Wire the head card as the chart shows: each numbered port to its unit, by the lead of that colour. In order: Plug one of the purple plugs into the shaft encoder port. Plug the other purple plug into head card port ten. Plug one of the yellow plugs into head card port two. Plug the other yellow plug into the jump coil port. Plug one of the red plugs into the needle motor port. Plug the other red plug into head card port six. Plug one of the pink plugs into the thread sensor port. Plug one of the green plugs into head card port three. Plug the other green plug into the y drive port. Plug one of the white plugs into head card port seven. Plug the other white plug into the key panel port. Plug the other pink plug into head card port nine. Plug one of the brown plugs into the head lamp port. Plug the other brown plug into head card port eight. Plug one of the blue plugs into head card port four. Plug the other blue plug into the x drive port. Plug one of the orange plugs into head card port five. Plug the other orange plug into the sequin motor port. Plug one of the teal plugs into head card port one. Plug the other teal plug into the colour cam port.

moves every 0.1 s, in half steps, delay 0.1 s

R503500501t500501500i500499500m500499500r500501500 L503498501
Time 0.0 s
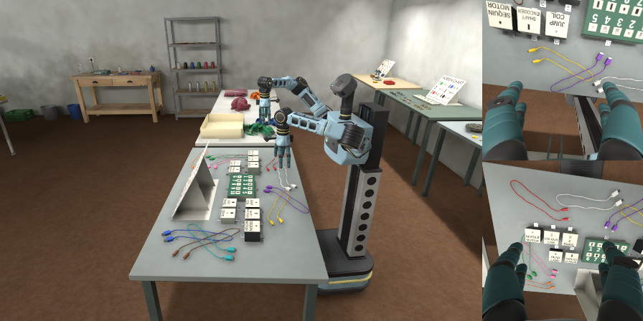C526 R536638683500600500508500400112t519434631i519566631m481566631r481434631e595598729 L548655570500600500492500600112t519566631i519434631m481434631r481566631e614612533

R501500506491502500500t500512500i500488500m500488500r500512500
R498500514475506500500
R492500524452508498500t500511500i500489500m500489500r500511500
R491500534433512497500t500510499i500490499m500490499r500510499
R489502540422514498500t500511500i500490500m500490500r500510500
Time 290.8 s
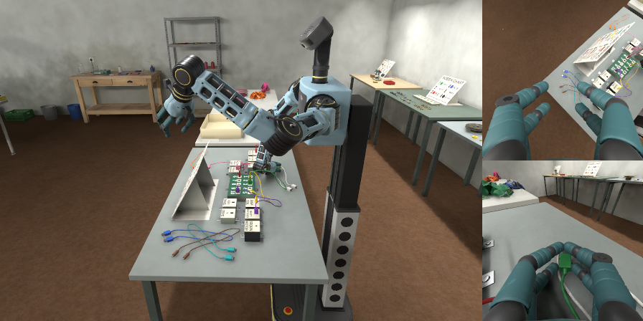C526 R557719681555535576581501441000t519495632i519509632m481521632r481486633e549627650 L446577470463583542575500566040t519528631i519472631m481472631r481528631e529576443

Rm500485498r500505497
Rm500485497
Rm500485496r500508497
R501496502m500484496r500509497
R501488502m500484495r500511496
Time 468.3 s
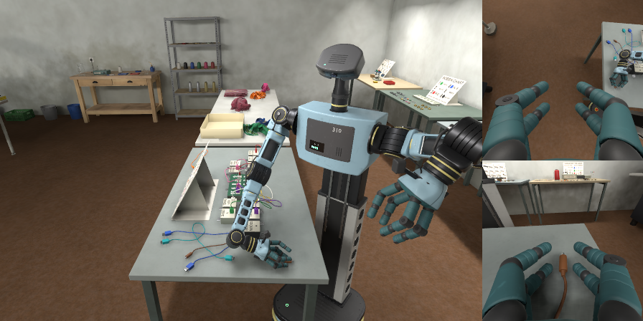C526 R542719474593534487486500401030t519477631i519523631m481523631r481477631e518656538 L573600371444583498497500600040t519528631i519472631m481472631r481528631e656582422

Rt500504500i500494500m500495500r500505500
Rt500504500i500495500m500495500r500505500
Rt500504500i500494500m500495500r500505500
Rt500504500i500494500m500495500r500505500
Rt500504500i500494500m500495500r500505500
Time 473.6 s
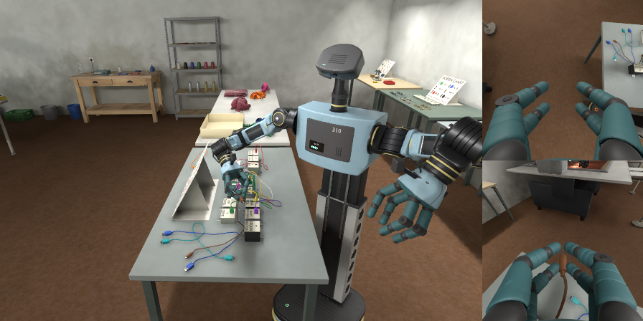C526 R495643478530549418406500466003t519491631i519510631m481512632r481488632e497636594 L573600371444583498497500600040t519528631i519472631m481472631r481528631e655582422

R394404504493554499500r500525488
R391406503491552500500m500475488r500525487
R391406503492550502500
R390406501490550503500m500474487r500526487
R392406500490550503500
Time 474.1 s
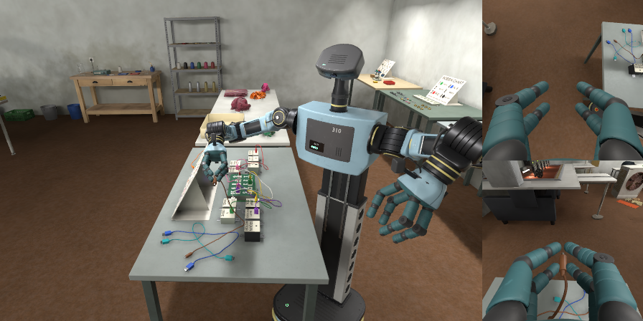C526 R473624478497546411400501504003t519491631i519510631m481512632r481488632e493628595 L573600371444583498497500600040t519528631i519472631m481472631r481528631e655582422

R392406500490552503500r500526486
R393406502490552503500m500473486r500527486
R394406501491550505500
R399402501489548506500r500527485
R408396501490546507500m500472485r500528485
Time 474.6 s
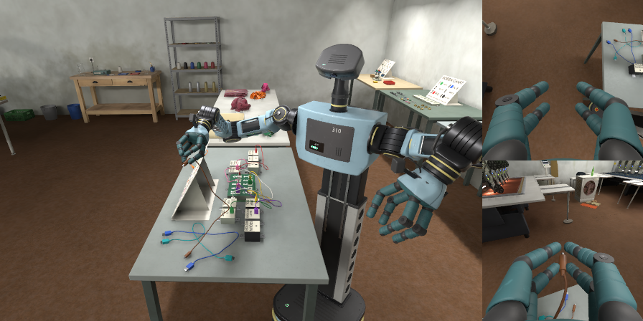C526 R450604477466540415407501537003t519491631i519510631m481512632r481488632e487624586 L573600371444583498497500600040t519528631i519472631m481472631r481528631e656582422

R427384502487542509500
R449372502485536510500r500528484
R473364505482528514500m500472484r500529484
R493358504483520516500m500471484
R507356505483516516500r500529483e487446446
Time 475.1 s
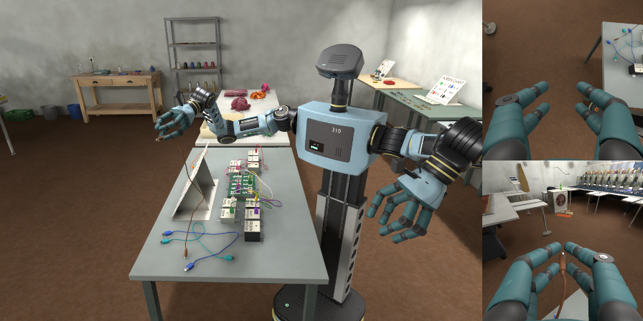C526 R434581477442531424421501561003t519491631i519510631m481512632r481488632e483618571 L573600371444583498497500600040t519528631i519472631m481472631r481528631e656582422

R521358505485512515500m500471483
R535360507488508511500m500470483r500530483
R548364506491506509500
R560368507r500530482
R572376508496502505500m500469482r500531482
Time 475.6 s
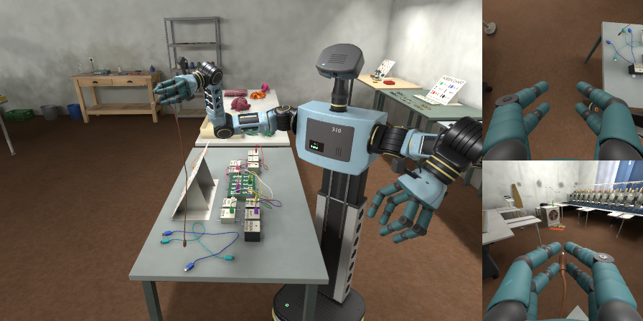C526 R438552478434518427426501567003t519491631i519510631m481512632r481488632e481606560 L573600371444583498497500600040t519528631i519472631m481472631r481528631e656582422

R592392508494500505500
R611414510492500506500r500531481e510444468
R628446512491500509500m500469481e508464480
R634472511493500508500m500468481r500532481e507476483
R621490511494500505500e506486481
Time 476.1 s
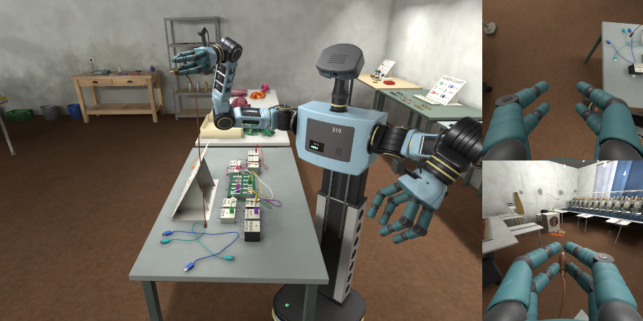C526 R457531479433513427427500568003t519491631i519510631m481512632r481488632e482592552 L573600371444583498497500600040t519528631i519472631m481472631r481528631e656582422

R599498507m500468480r500532480e506486481
R562500506m500467480
hold
Rm500467479r500533479
hold
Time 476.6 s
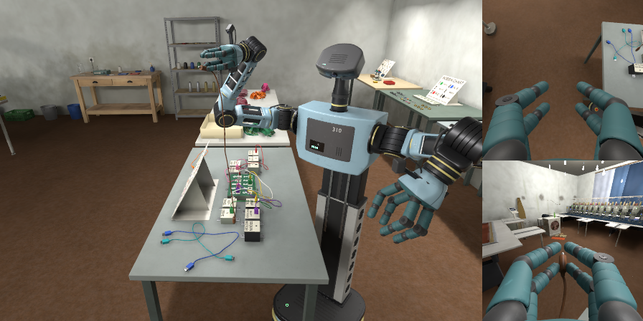C526 R475530481432509427427500568003t519491631i519510631m481512632r481488632e483589549 L573600371444583498497500600040t519528631i519472631m481472631r481528631e656582422

Rm500466479
hold
R502500504m500466478r500534478
B499499499
B497495492
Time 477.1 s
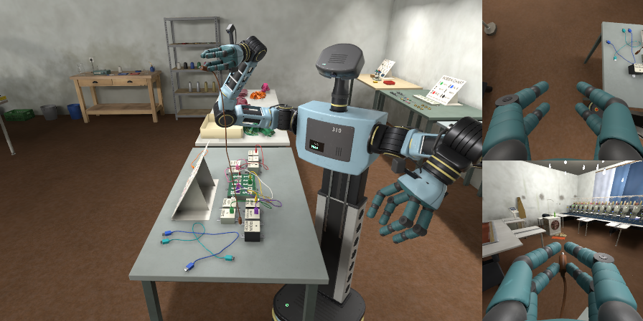C526 R475530481432509427427500568003t519491631i519510631m481512632r481488632e483589549 L573600371444583498497500600040t519528631i519472631m481472631r481528631e656582422

Rm500465477 B493488482
Rr500535477 B489481470
B484474460
Rm500464476 B480467449
B476461441
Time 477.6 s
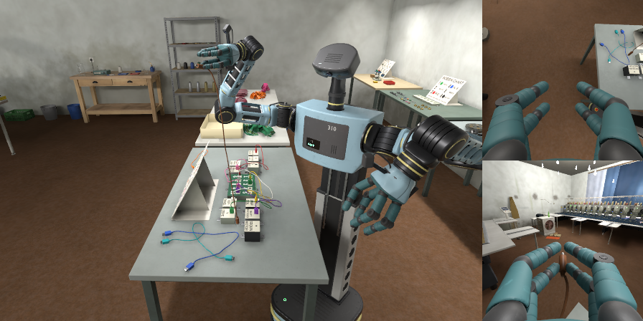C526 R470530498427509432432500573003t519491631i519510631m481512632r481489632e482590567 L558600381444583503505499600040t519528631i519472631m481472631r481528631e645582426

Rr500536476 B473457433
B470454427
Rm500464475 B467451422
Rm500463475 B466448419
Rr500536475 B465447416
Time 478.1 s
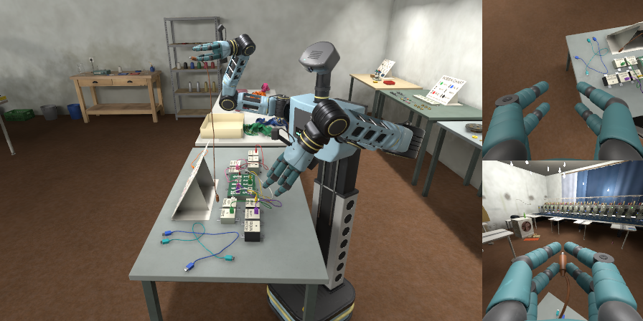C526 R459530558413509452452500588003t519491631i519510631m481512632r481489632e488589621 L517600423446583516528500596040t519528631i519472631m481472631r481528631e612582446

B465447416
B465448418
B467450421
B469453425
B472457431
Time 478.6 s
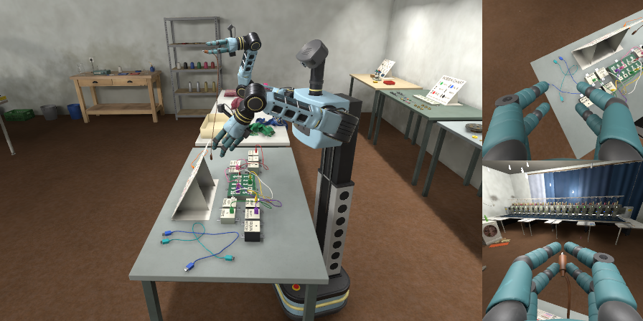C526 R466530633403509479479501598003t519491631i519510631m481512632r481489632e512589683 L482600487454583531555500583040t519528631i519472631m481472631r481528631e579582479

B475461439
B479466447
B483472457
B487479467
B492486479
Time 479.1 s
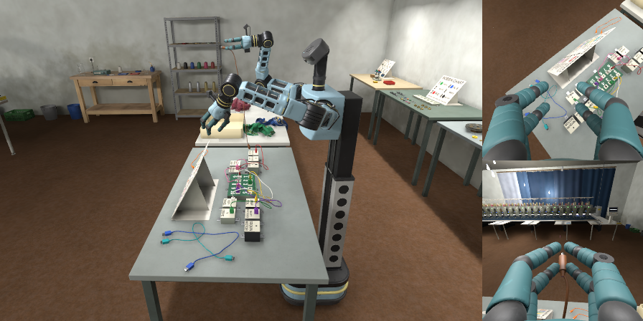C526 R484530682400509500500501600003t519491631i519510631m481512632r481489632e539589721 L470599536461583540571500570040t519528631i519472631m481472631r481528631e563582508

B496493490
hold
hold
hold
hold
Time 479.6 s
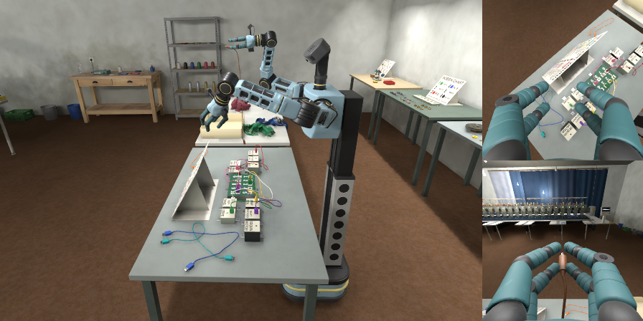C526 R488530689401509504504500600003t519491631i519510631m481512632r481489632e546589728 L468600544463583542574500567040t519528631i519472631m481472631r481528631e560582514

hold
hold
hold
hold
hold
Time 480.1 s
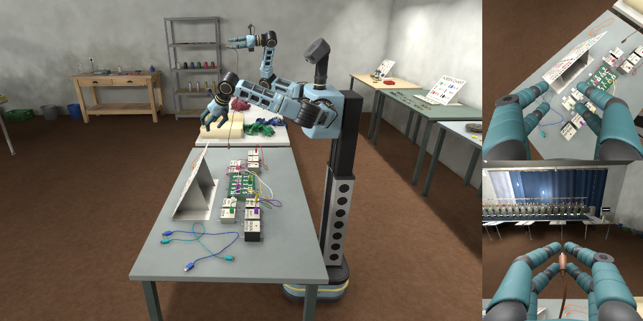C526 R489530690400509504504501600003t519491631i519510631m481512632r481489632e546589728 L468600544462583542574500567040t519528631i519472631m481472631r481528631e560582514

hold
R496496518
R485494535501502502500
R465496563
R450498585
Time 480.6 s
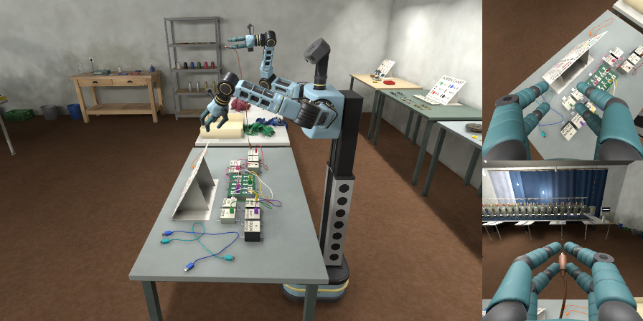C526 R488529691400509504504500600003t519491631i519510631m481512632r481489632e546590728 L468600544462583542574500567040t519528631i519472631m481472631r481528631e560582514

R440500601
R435500609
R436498610
R435498609e513506516
R437498608e511502512
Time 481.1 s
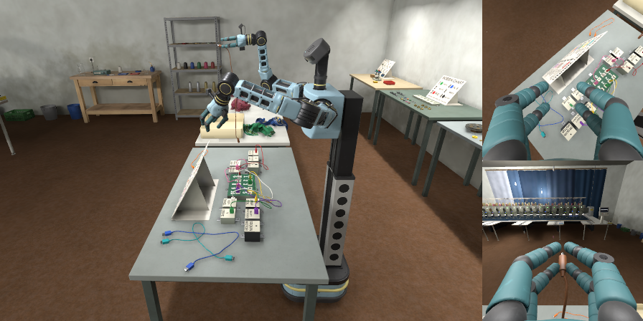C526 R475529710401509505505500600003t519491631i519510631m481512632r481489632e549594733 L468600544462583542574500567040t519528631i519472631m481472631r481528631e560582514

R437500608e505494506
R437500608e503490501
R438502605e498482496
R444500592
R458504574
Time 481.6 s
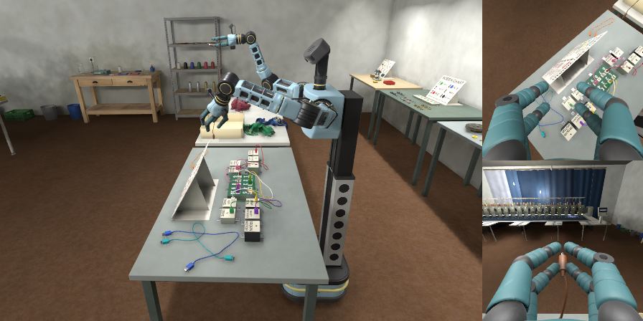C526 R461529732401509504505500600003t519491631i519510631m481512632r481489632e550592734 L468600544462583542574500567040t519528631i519472631m481472631r481528631e560582514

R474518545501502497500
R489540522500502496500
R497566506499500489500
R501590502500500487500
R500604500500500482500
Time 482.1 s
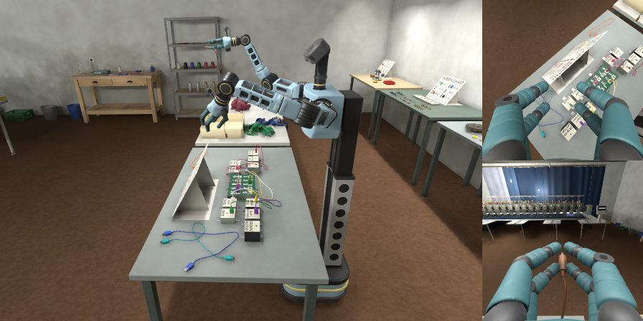C526 R454535741401511505505500600003t519491631i519510631m481512632r481489632e550593734 L468600544462583542574500567040t519528631i519472631m481472631r481528631e561582514

R500610500500500482500
R502608495499500480500e522550520
R505608488498500479500e526548520
R509608479498500479500e525544518
R513606473499500476500e524540515
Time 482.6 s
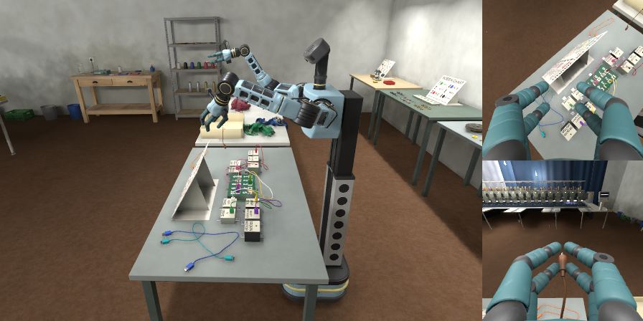C526 R454557741403523505505500600003t519491631i519510631m481512632r481489632e555604739 L468600544463583542574500567040t519528631i519472631m481472631r481528631e561582514

R516602467499498476500
R519600463499498476500
R522598457499498476500
R524598456499500476500
R528596454499500476500
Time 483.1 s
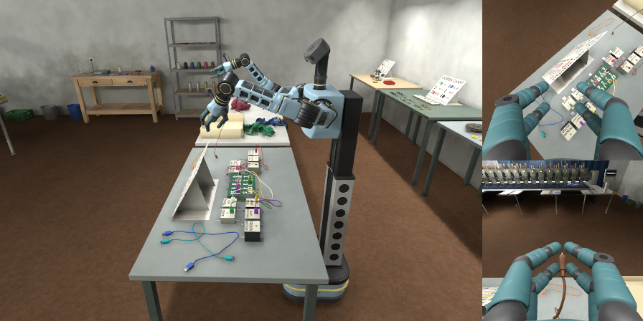C526 R457579734408538505505500600003t519491631i519510631m481512632r481489632e560613742 L468600544463583542574500567040t519528631i519472631m481472631r481528631e560582514

R531594452499500476500
R533592451497500477500
R533592451497500477500e519522506
R533594451497500477500
R535594450500498478500
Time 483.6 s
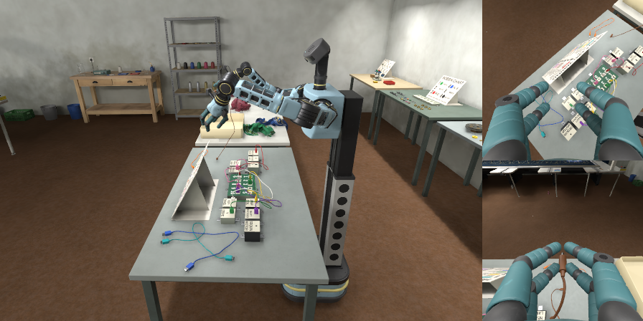C526 R463599724415553505506500600003t519491631i519510631m481512632r481489632e564619744 L468600544463583542574500567040t519528631i519472631m481472631r481528631e560582514

R535594450500498478500
R535592450500498478500
R533592451497500477500
R533594451497500477500
R533594451498500479500
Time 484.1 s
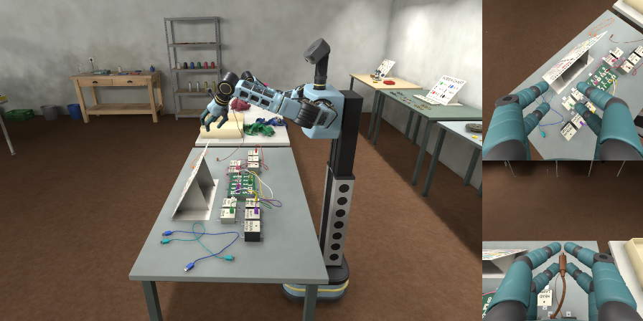C526 R470618714424565504505500600003t519491631i519510631m481512632r481489632e568624744 L468600544463583542574500567040t519528631i519472631m481472631r481528631e560582514

R534592453500500478500
R530580457499500480500e500518491
R525564466499500485500
R518540479499500489500
R511520490
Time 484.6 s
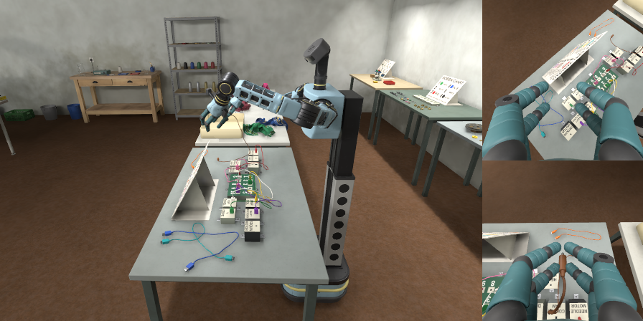C526 R476636705434575504505500600003t519491631i519510631m481512632r481489632e569628743 L468600544463583542574500567040t519528631i519472631m481472631r481528631e560582514

hold
hold
hold
R512498489507490501500
R522500477515480499500
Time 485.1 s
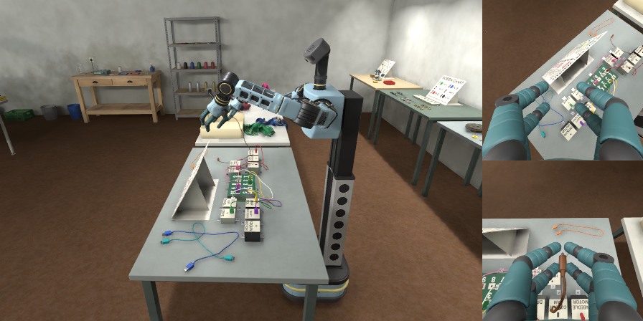C526 R477639704436577503505500600003t519491631i519510631m481512632r481489632e569629742 L468600544462583542574500567040t519528631i519472631m481472631r481528631e560582514

R532504463528464497500
R538510455537452494500
R538522455543444491500
R535534459545442488500
R529544465544442486500
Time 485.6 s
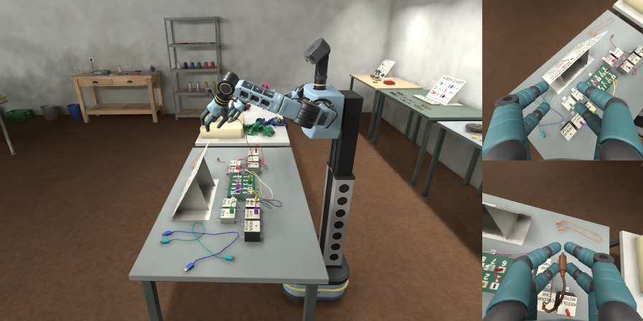C526 R482641697437578503481481596003t519491631i519510631m481512632r481489632e569628743 L468600544462583542574500567040t519528631i519472631m481472631r481528631e560582514

R524548469545442483500
R521552475544442481500
R518554479543442480500
R516556483542442480500
R513556486542442480500
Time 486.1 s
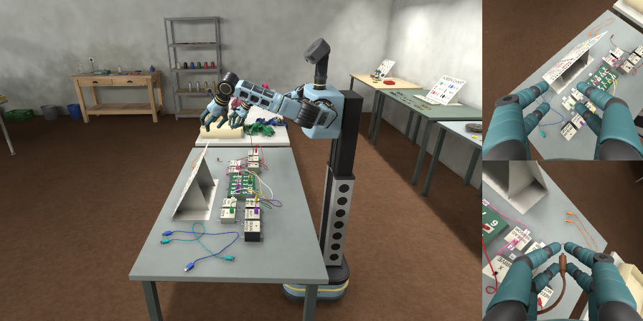C526 R487651690445583505442458570003t519491631i519510631m481512632r481489632e567628742 L468600544463583542574500567040t519528631i519472631m481472631r481528631e560582514

R513556491542440480500
R513554491541440479500
R514554493539440480500
R514556493538440478500
R515556494538440478500
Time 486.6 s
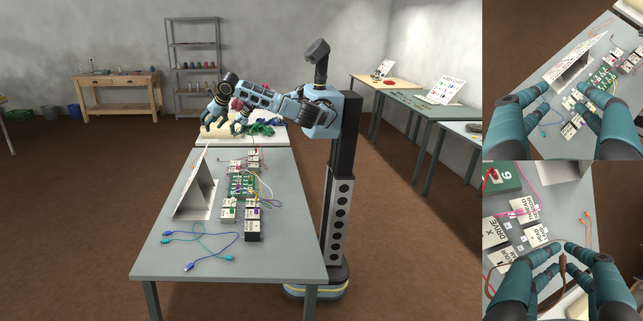C526 R489663688454588509415454525003t519491631i519510631m481512632r481489632e564628740 L468600544462583542574500567040t519528631i519472631m481472631r481528631e560582514

R516556496538440478500e483496489
R518556495537438476500
R517558498535438477500
R517560498534438475500
R515564499534440473500
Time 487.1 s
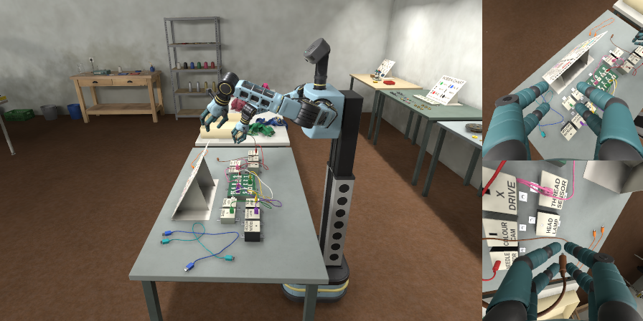C526 R492675687463592516409468475003t519491631i519510631m481512632r481489632e561628737 L468600544462583542574500567040t519528631i519472631m481472631r481528631e561582514

R517570498533440472500
R517578498531442473500
R516580496523458475500
R512576496513478482500
R510554497505492488500
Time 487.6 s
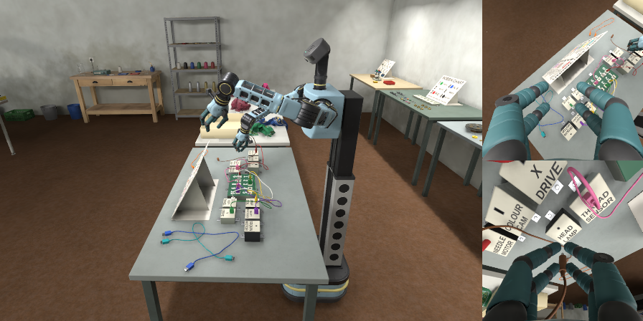C526 R495690686473593524424494435003t519491631i519510631m481512632r481489632e558631733 L468600544462583542574500567040t519528631i519472631m481472631r481528631e560582514

R506528499
hold
hold
hold
hold
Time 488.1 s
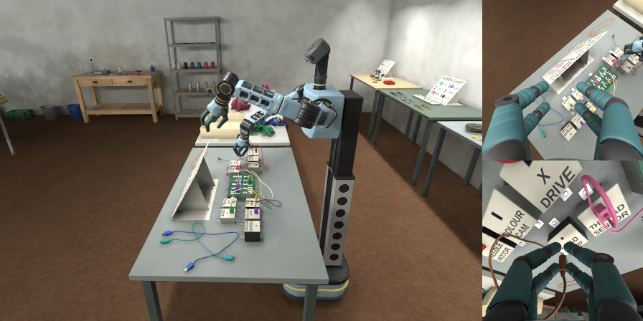C526 R496697686477594525426500433003t519491631i519510631m481512632r481489632e557633731 L468600544462583542574500567040t519528631i519472631m481472631r481528631e561582514

hold
hold
hold
hold
R503518501501500502500
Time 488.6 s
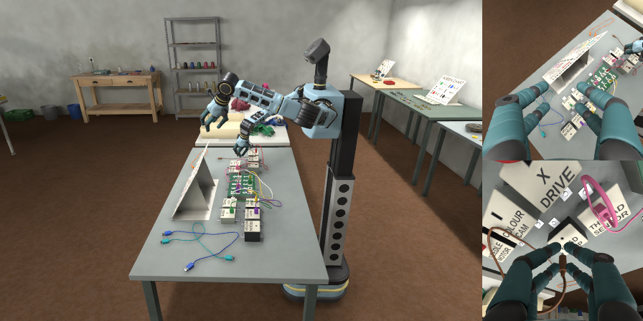C526 R496697686477594525426500433003t519491631i519510631m481512632r481489632e557633731 L468600544463583542574500567040t519528631i519472631m481472631r481528631e560582514

R503538501503502501500
R503554501
R503554501
R503542501
R503528501
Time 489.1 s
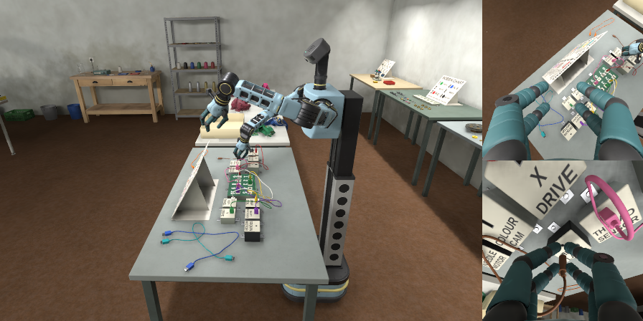C526 R496704686477594526425501433003t519491631i519510631m481512632r481489632e557636729 L468600544462583542574500567040t519528631i519472631m481472631r481528631e560582514

R503516501
R501510502
R503508501
hold
R503502501489500492500
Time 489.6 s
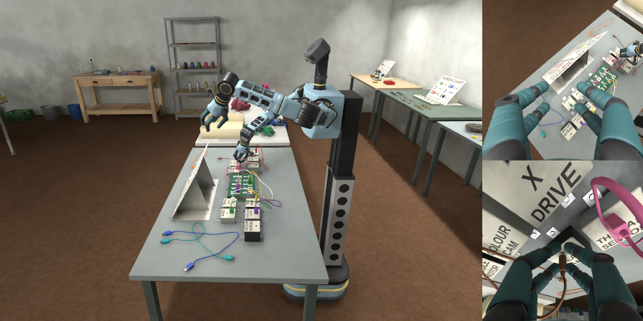C526 R496708686477594526425501433003t519491631i519510631m481512632r481489632e558637728 L468600544462583542574500567040t519528631i519472631m481472631r481528631e561582514

R500500504479500482500
R498498505470500473500
R498498505467500472500r500536475
R499498503475498479500
hold
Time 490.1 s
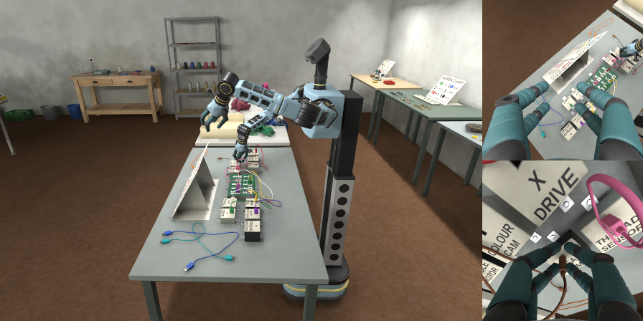C526 R496708686488598514425501433003t519491631i519510631m481512632r481489631e558636729 L468600544462583542574500567040t519528631i519472631m481472631r481528631e560582514

hold
R504502500497500499500
hold
hold
hold
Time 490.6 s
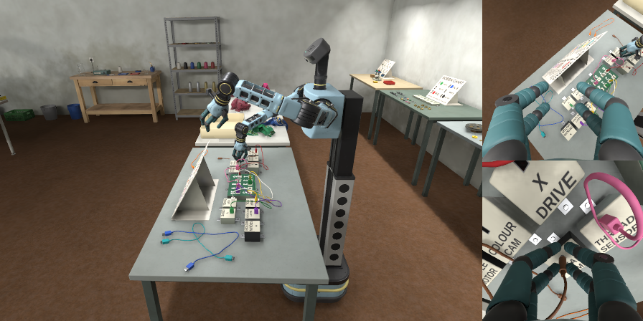C526 R496707686492599509426500433003t519491631i519510631m481512632r481489631e558636729 L468600544462583542574500567040t519528631i519472631m481472631r481528631e560582514

R506506499e495496498
R508510498
R508514498
R506518499
R504520500
R504522500
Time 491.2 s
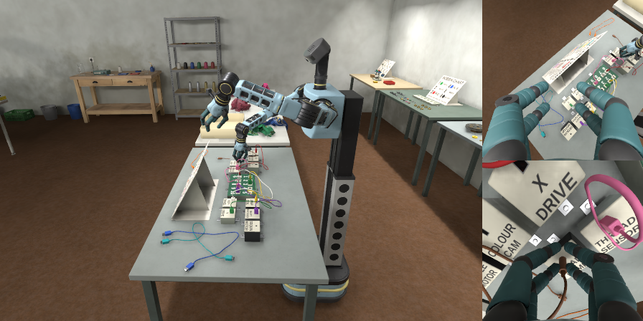C526 R497708686492599509426500433003t519491631i519510631m481512632r481489631e558635729 L468600544462583542574500567040t519528631i519472631m481472631r481528631e560582514

hold
R504514500r500536476
hold
hold
R504506500
R504498500
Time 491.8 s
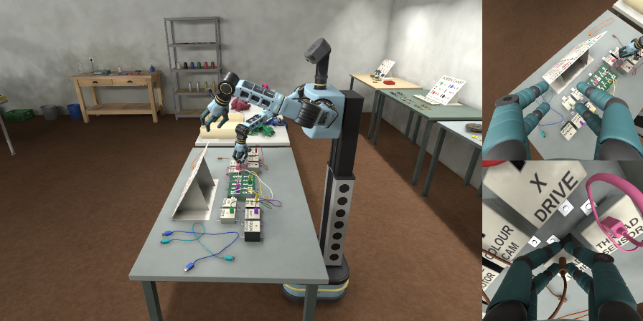C526 R497709686491599509426500433003t519491631i519510631m481511632r481489631e558636729 L469600544462583542574500567040t519528631i519472631m481472631r481528631e560582514

R504496500
R504496500
R504496500
Rr500536476
R504502500
